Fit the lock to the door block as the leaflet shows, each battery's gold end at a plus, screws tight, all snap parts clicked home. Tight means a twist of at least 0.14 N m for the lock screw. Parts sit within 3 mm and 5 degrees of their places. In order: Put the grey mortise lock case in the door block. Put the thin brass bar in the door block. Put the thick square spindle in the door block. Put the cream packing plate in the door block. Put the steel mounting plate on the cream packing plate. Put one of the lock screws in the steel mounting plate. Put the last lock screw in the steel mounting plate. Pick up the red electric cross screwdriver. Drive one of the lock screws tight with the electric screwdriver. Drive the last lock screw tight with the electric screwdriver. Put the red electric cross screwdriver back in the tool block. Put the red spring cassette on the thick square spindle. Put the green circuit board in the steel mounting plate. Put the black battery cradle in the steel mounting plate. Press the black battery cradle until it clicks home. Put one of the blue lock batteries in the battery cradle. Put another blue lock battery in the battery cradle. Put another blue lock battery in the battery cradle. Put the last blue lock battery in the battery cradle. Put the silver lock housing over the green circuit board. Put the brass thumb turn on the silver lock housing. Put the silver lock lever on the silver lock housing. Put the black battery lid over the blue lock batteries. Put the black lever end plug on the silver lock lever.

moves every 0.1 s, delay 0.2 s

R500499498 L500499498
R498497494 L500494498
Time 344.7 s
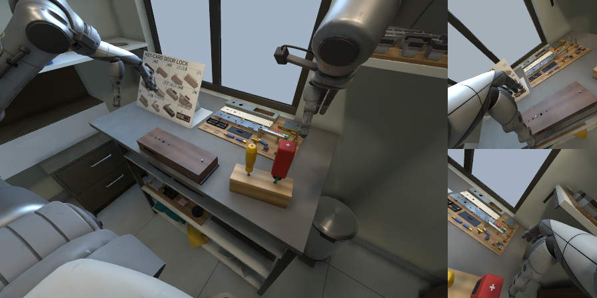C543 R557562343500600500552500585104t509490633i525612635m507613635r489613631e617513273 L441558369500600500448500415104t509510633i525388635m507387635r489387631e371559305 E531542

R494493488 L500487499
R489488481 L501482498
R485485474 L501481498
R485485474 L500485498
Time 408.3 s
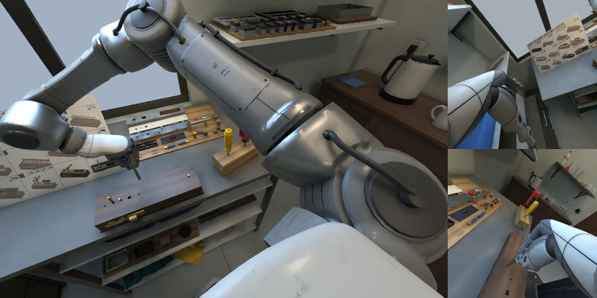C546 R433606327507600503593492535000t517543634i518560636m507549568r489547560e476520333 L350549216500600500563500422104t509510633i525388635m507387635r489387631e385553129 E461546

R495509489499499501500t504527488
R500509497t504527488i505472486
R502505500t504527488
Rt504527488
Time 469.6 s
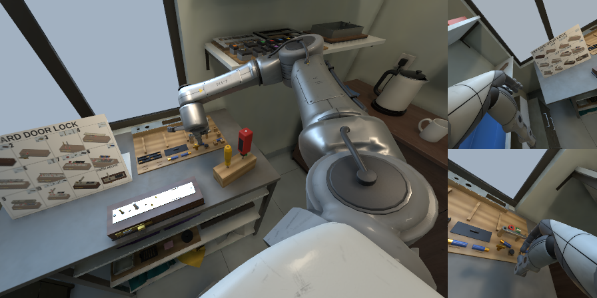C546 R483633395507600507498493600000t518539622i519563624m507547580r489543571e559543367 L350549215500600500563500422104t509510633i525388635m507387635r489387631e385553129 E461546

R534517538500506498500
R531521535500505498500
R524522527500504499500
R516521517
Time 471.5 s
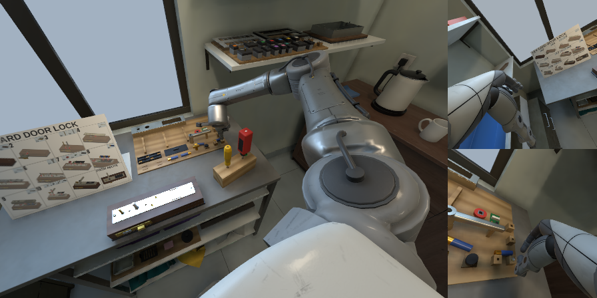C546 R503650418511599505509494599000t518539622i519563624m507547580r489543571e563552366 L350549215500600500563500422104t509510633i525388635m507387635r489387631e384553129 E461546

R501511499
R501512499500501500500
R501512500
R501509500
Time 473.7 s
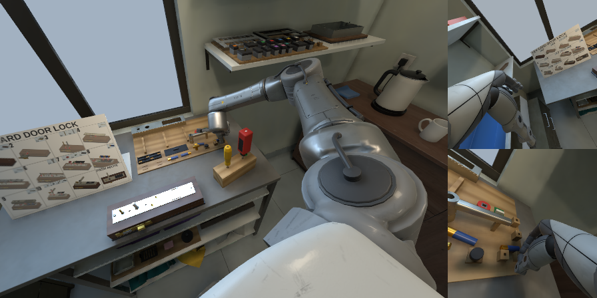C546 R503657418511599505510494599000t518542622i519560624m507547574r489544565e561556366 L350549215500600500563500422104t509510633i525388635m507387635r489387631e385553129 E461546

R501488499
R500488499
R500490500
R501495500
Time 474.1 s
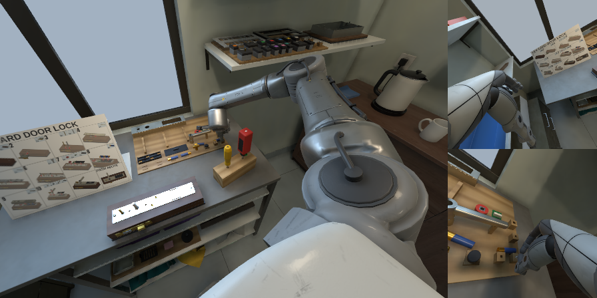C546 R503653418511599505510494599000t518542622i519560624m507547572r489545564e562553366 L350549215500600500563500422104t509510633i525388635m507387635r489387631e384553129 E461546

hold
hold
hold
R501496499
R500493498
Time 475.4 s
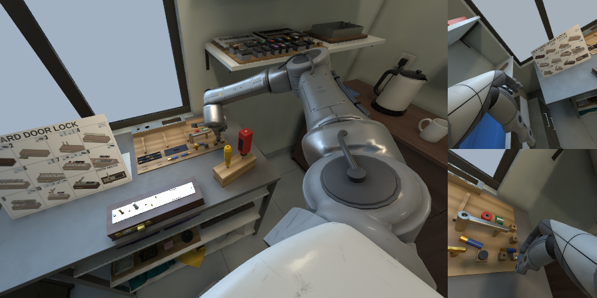C546 R498646411510599506510493599000t518542622i519560624m507547573r489545564e562549366 L350549215500600500563500422104t509510633i525388635m507387635r489387631e384553129 E461546

R482494474
R483495474500500501500
R483495473501499501500
R483495473
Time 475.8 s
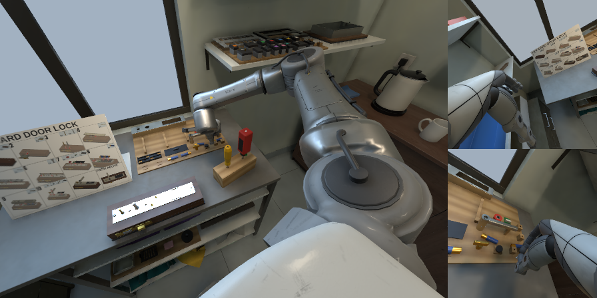C546 R490643400509599507510493599000t518542622i519560624m507547573r489545564e558549367 L350549215500600500563500422104t509510633i525388635m507387635r489387631e385553129 E461546

R482495473
R482496473500500501500
R482496473
R483496473501500500500
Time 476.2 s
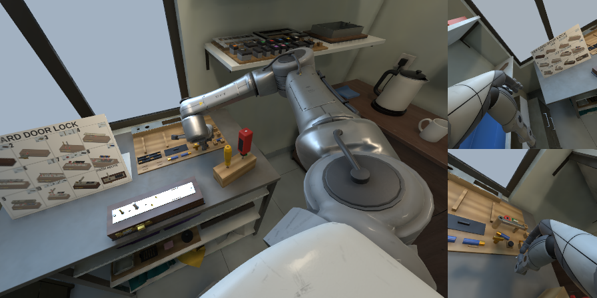C546 R482641388507599508509491599000t518542622i519560624m507547573r489545564e552550367 L350549215500600500563500422104t509510633i525388635m507387635r489387631e385553129 E461546

R483496474501500500500
R483496474501500501500
R482496474
R482496473
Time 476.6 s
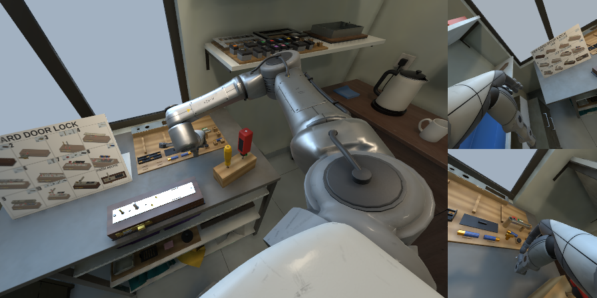C546 R474640377507599510509490599000t518542622i519560624m507547573r489545564e543552368 L350549215500600500563500422104t509510633i525388635m507387635r489387631e385553129 E461546

R483497473500500501500
R483497473501500501500
R483497473
R482497473501500501500
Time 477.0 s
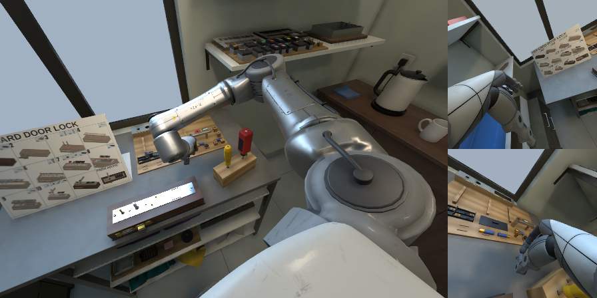C546 R466639366505599510510489599000t518542622i519560624m507547573r489545564e533554367 L350549215500600500563500422104t509510633i525388635m507387635r489387631e385553129 E461546

R482497474
R483497474e468497493
R483497474500500501500e465491491
R482497473e462489488
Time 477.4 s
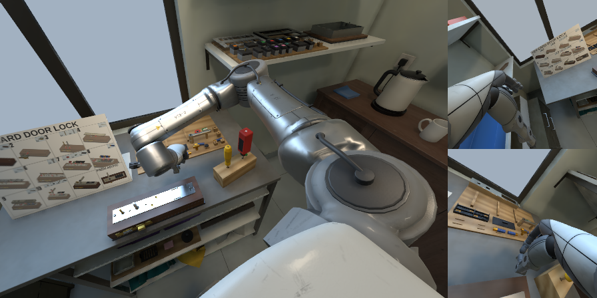C546 R459638355504599512510488599000t518542622i519560624m507547573r489545564e521555365 L350549215500600500563500422104t509510633i525388635m507387635r489387631e385553129 E461546

R483497473501500501500e464490488
R483498473e464489487
R483498474e464492483
R482498474500500500500e464490483
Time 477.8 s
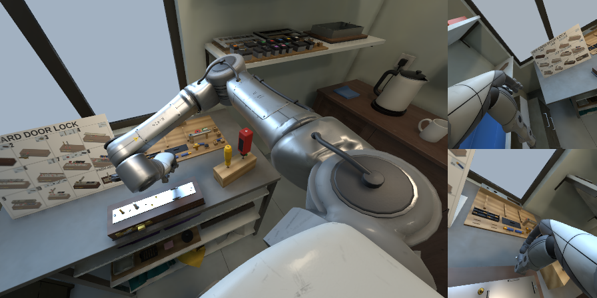C546 R451637344503599513510487599000t518542622i519560624m507547573r489545564e506551360 L350549215500600500563500422104t509510633i525388635m507387635r489387631e385553129 E461546

R483499473500500501500e464490481
R483499473501500501500e466489478
R485500475e468491478
R486499478
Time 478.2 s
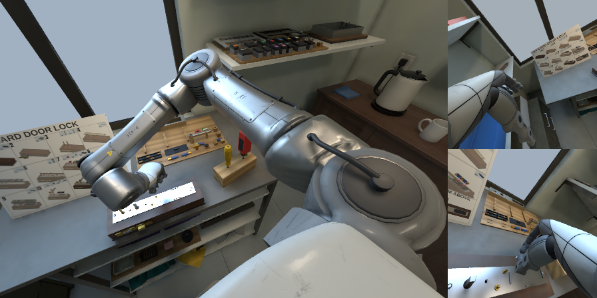C546 R443637332502599514510486599000t518542622i519560624m507547573r489545564e491547351 L350549216500600500563500422104t509510633i525388635m507387635r489387631e385553129 E461546

R488501481500499501500
R490503484
R493504488
R496505492
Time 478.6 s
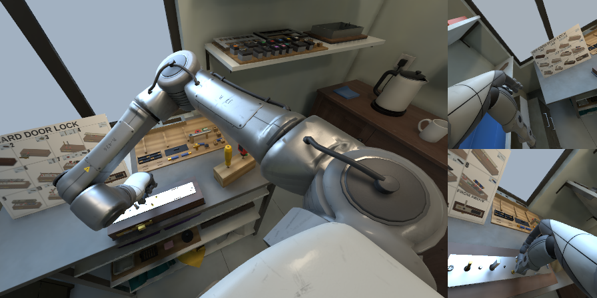C546 R437638324501599514509485598000t518542622i519560624m507547573r489545564e483547345 L350549216500600500563500422104t509510633i525388635m507387635r489387631e385553129 E461546

R498506496
R500505499
R501503500
hold
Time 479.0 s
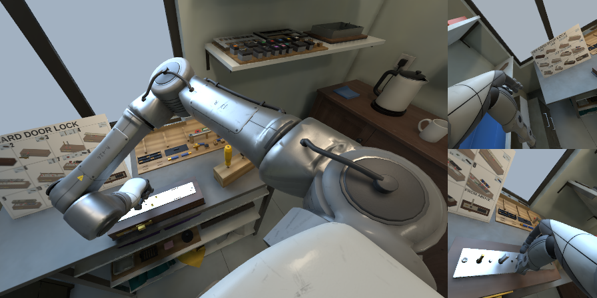C546 R435640322501599514509486599000t518542622i519560624m507547573r489545564e480549343 L350549216500600500563500422104t509510633i525388635m507387635r489387631e385553129 E461546

hold
hold
hold
R502499500
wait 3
R501501502497501500500
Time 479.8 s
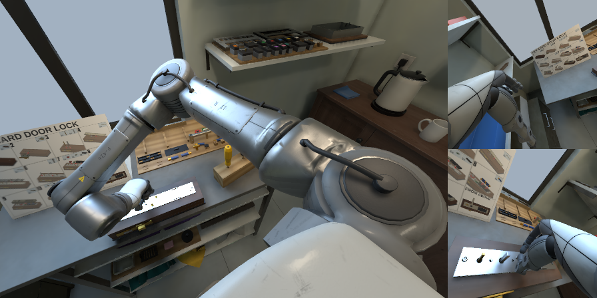C546 R435641322501599514509486599000t518542622i519560624m507547573r489545564e480549343 L350549216500600500563500422104t509510633i525388635m507387635r489387631e385553129 E461546

R501503502494501500500
R501505502495500500500
R501505500
R501504499
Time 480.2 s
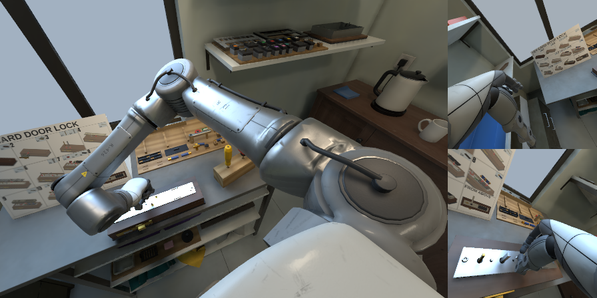C546 R435642323502600509510491599000t518542622i519560624m507547573r489545564e483550345 L350549216500600500563500422104t509510633i525388635m507387635r489387631e385553129 E461546

R501503499500500501500
hold
hold
hold
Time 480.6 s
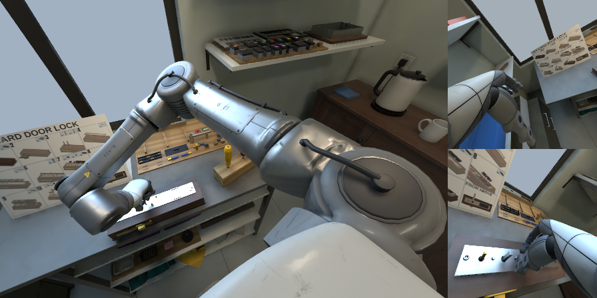C546 R435644323501600508510491599000t518542622i519560624m507547573r489545564e483551345 L350549216500600500563500422104t509510633i525388635m507387635r489387631e385553129 E461546

hold
R502500500
R502501500
R501502500
R501502499
hold
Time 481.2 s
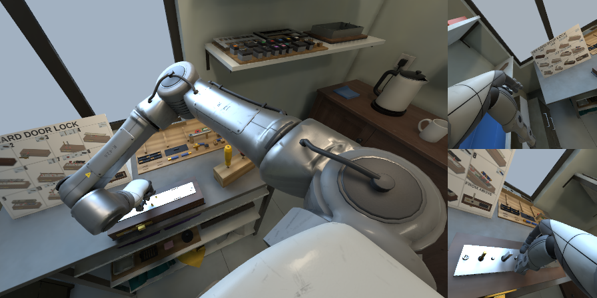C546 R435644323501600508510491599000t518542622i519560624m507547573r489545564e483552345 L350549216500600500563500422104t509510633i525388635m507387635r489387631e385553129 E461546

R501500500
hold
hold
hold
R502501500
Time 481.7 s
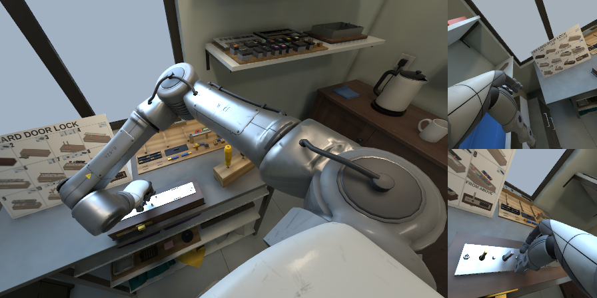C546 R435645323501600509510491599000t518542622i519560624m507547573r489545564e483552345 L350549216500600500563500422104t509510633i525388635m507387635r489387631e385553129 E461546

R502502500
R501503500
R501503500
hold
hold
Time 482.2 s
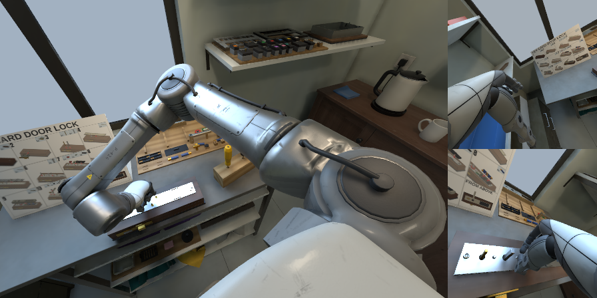C546 R435646323501600509510491599000t518542622i519560624m507547573r489545564e482553345 L350549216500600500563500422104t509510633i525388635m507387635r489387631e385553129 E461546

hold
Rt500502499i500499499
Rt500500499i500499500
Rt500499500i500501500
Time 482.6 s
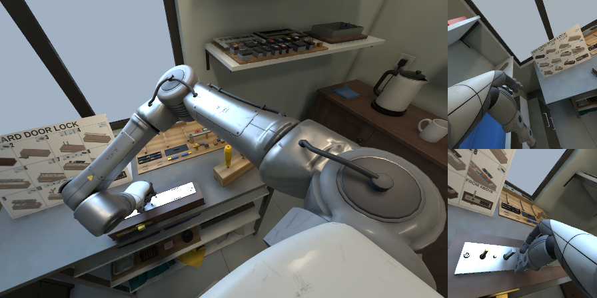C546 R435646323501600509510491599000t518542622i519560624m507547573r489545564e482553345 L350549216500600500563500422104t509510633i525388635m507387635r489387631e385553129 E461546

hold
Rt500498501i500502500m500500501r500500501
Rt500497500i500502500m500500502r500499504
Rm500499504r500499505
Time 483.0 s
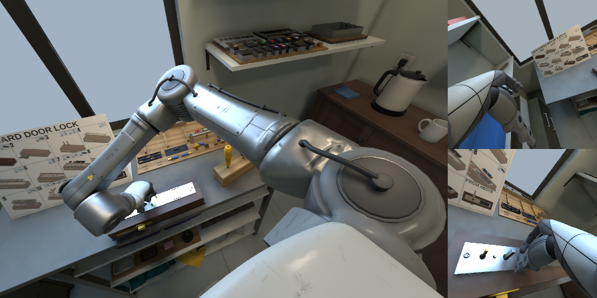C546 R435646323501600509510491599000t518541622i519561624m507547573r489545565e482553345 L350549216500600500563500422104t509510633i525388635m507387635r489387631e385553129 E461546

Rm499499504r500499504
R501495499m499499503r500500503
R501489499m500500502
R502488500m500501502
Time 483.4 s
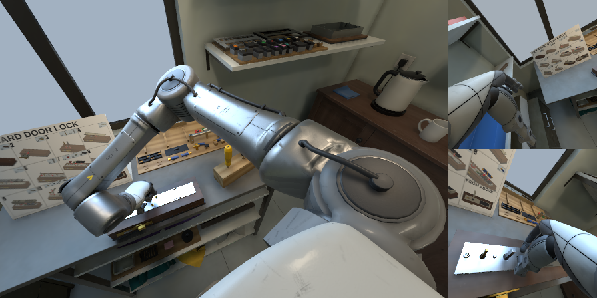C546 R435646322501600508510491599000t518538622i519563624m507546578r489543570e482553345 L350549216500600500563500422104t509510633i525388635m507387635r489387631e385553129 E461546

R502493500
hold
Rm500500501
hold
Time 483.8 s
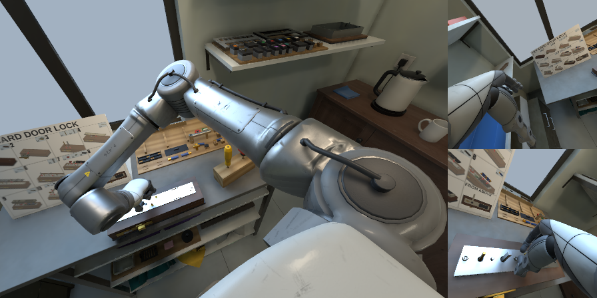C546 R435643322501600509510491599000t518538622i519563624m507547580r489544571e483551345 L350549216500600500563500422104t509510633i525388635m507387635r489387631e385553129 E461546

Rt500499501i499502501m500500501
Rt498491507i499513508m499501512
Rt495474513i499529513m498514536
Rt493462511i503540509m499544550
Rt494462503i507533502m500557540
Rm502549518
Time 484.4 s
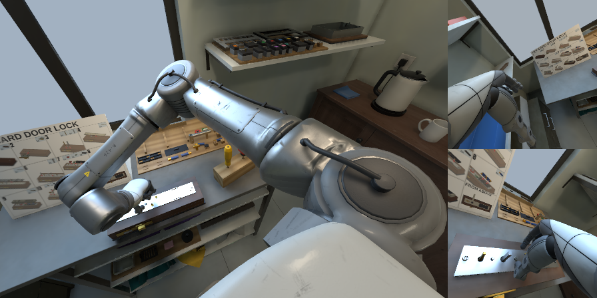C546 R435643322501600509510491599046t513514635i518593637m505561618r489544571e483551345 L350549216500600500563500422104t509510633i525388635m507387635r489387631e385553129 E461546

Rt498488498i504508499m502527503
hold
hold
R503493501500501500500t501506501i501496501m500496500
